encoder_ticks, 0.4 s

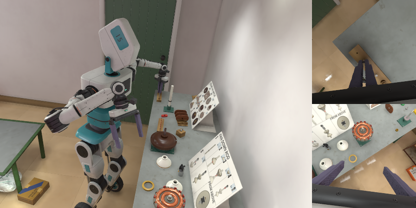R joints 113 71 -77 120 -88 106 -113, 425 -348 320, 39 -12 -91, -34 -94 -2, 128. L joints 91 117 -104 69 95 -78 32, 100 761 44, 0 0 -100, 99 -15 0, 8. Torso joints 397. Base. Camera 857 -1131 1024, -33 81 -48, 89 43 11
3332,2860,1169,3417,1043,3251,763,128,3079,3385,868,2828,3125,1163,2410,8,397,0,0,2048

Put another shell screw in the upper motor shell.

3332,2861,1169,3416,1043,3251,762,128,3025,3427,1022,2939,3104,1061,2302,0,397,0,0,2048
